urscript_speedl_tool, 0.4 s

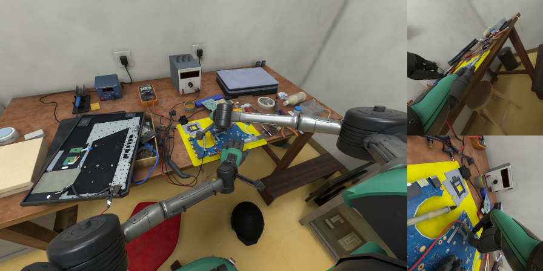R 111 491 521, 47 85 23, -46 1 89, 0, tips 15 36 125, 16 59 126, 6 44 68, -10 41 60, -21 40 54. L 156 571 388, 13 93 35, -30 37 -88, 30, tips 56 -104 75, 27 -144 97, 4 -154 102, -18 -145 97, -40 -123 85. Camera 1288, 4 72 69, 100 -5 0

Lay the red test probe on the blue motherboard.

speedl(in_tool([0.003, -0.005, 0.007, 0.00, 0.00, 0.00]), a=5) # right
rq_move(255) # right
set_thumb([0.000, 0.000, 0.000]) # right
set_index([0.000, 0.000, 0.000]) # right
set_middle([0.000, 0.000, 0.000]) # right
set_ring([0.000, 0.000, 0.000]) # right
set_little([0.000, 0.000, 0.000]) # right
speedl(in_tool([0.000, 0.000, 0.000, 0.00, 0.00, 0.00]), a=5) # left
rq_move(183) # left
set_thumb([0.000, 0.000, 0.000]) # left
set_index([0.000, 0.000, 0.000]) # left
set_middle([0.000, 0.000, 0.000]) # left
set_ring([0.000, 0.000, 0.000]) # left
set_little([0.000, 0.000, 0.000]) # left
